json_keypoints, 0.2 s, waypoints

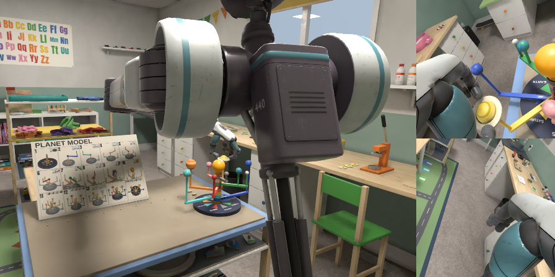R 884 -410 352, 1 0 -100, 100 0 1, 119, tips 21 -14 152, 30 130 154, 6 130 155. L 686 -147 180, 1 0 -100, 58 81 0, 30, tips 24 -24 136, 24 -92 135, 9 -56 81. Camera -546 316 536, 94 -29 -20, -29 -96 3
{"right": {"points": [883.2, -410.2, 471.7, 814.4, -410.2, 351.3, 953.4, -409.9, 352.2], "thumb": [21.3, -13.6, 151.9], "index": [29.9, 129.6, 153.6], "middle": [5.8, 130.3, 154.5]}, "left": {"points": [684.8, -147.2, 300.1, 700.3, -127.2, 180.2, 671.5, -167.7, 180.1], "thumb": [23.7, -23.7, 135.6], "index": [24.4, -92.1, 135.4], "middle": [8.5, -55.6, 80.9]}}

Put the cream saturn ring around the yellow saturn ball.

{"right": {"points": [883.4, -410.3, 471.5, 814.6, -410.3, 351.1, 953.6, -410.0, 351.9], "thumb": [21.2, -13.5, 151.9], "index": [30.0, 129.5, 153.6], "middle": [5.7, 130.2, 154.5]}, "left": {"points": [684.9, -147.2, 299.5, 700.6, -127.1, 179.6, 671.7, -167.7, 179.4], "thumb": [23.8, -23.3, 137.1], "index": [24.4, -92.7, 136.9], "middle": [8.6, -55.6, 80.8]}}
